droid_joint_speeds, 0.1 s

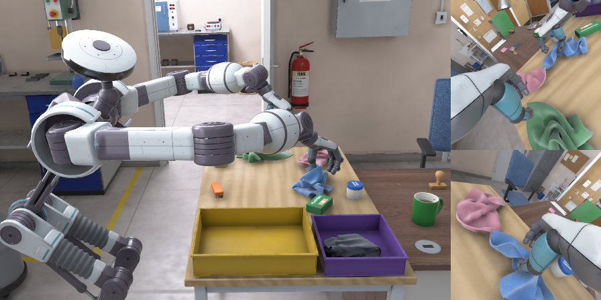R joints 132 21 -103 78 70 -46 44, 950 57 48, 8 4 -100, 91 40 9, 46, tips 21 25 153, 30 91 154, 6 91 154. L joints 122 63 -77 102 78 -66 21, 803 316 129, -2 0 -100, -94 34 2, 35, tips 22 -31 153, 30 -85 155, 6 -86 155. Torso joints 280. Base. Camera 621 -1490 757, -3 93 -37, 100 2 -3

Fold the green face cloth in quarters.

[0.03, 0.01, 0.03, 0.00, 0.03, -0.04, -0.03, 0.62, 0.000, 0.000, 0.000, 0.000, 0.000, 0.000, 0.000, 0.000, 0.000, 0.00, 0.00, 0.00, 0.00, 0.00, 0.00, 0.00, 0.70, 0.000, 0.000, 0.000, 0.000, 0.000, 0.000, 0.000, 0.000, 0.000, 0.000, 0.000, 0.000, 0.00]
